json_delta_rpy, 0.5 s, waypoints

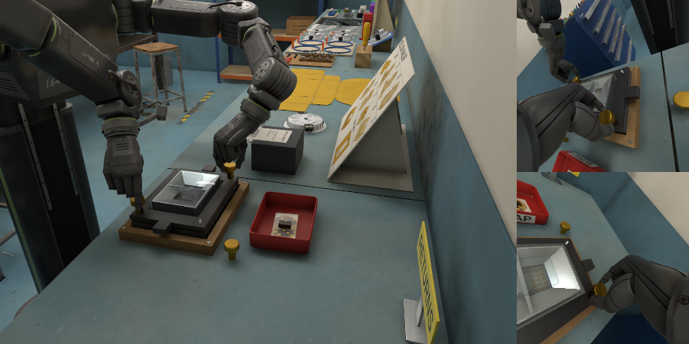R 422 -150 76, 0 1 -100, 69 -72 0, 11, tips 15 23 104, 14 56 106, 5 38 53, -9 36 47, -19 35 43. L 499 46 75, 0 -1 -100, 58 81 0, 11, tips 12 -24 104, 13 -56 106, 6 -38 53, -8 -36 47, -18 -35 43. Base. Camera 929 -600 473, -43 77 -47, 87 49 -1

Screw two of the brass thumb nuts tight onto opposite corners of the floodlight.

{"right": {"rotation": {"roll": 0.1, "pitch": 0.0, "yaw": 9.7}, "grip": 0.15, "thumb": {"thumb_x": 0.0, "thumb_y": -1.0, "thumb_z": 0.0}, "index": {"index_x": -0.2, "index_y": 1.0, "index_z": -0.1}, "middle": {"middle_x": 0.0, "middle_y": -0.5, "middle_z": 0.3}, "ring": {"ring_x": 0.8, "ring_y": -0.7, "ring_z": 0.4}, "little": {"little_x": 0.3, "little_y": 0.0, "little_z": 0.1}}, "left": {"position": {"x": -0.2, "y": 1.5, "z": 0.2}, "rotation": {"roll": 0.1, "pitch": 0.4, "yaw": 9.6}, "grip": 0.15, "thumb": {"thumb_x": 0.5, "thumb_y": 1.5, "thumb_z": 0.0}, "index": {"index_x": -0.1, "index_y": -0.9, "index_z": -0.2}, "middle": {"middle_x": 0.0, "middle_y": 0.0, "middle_z": -0.1}, "ring": {"ring_x": -0.1, "ring_y": -0.1, "ring_z": -0.1}, "little": {"little_x": 0.6, "little_y": 0.9, "little_z": 0.7}}, "base": {"forward": 0.1, "left": -0.3, "turn_left": 0.0}}
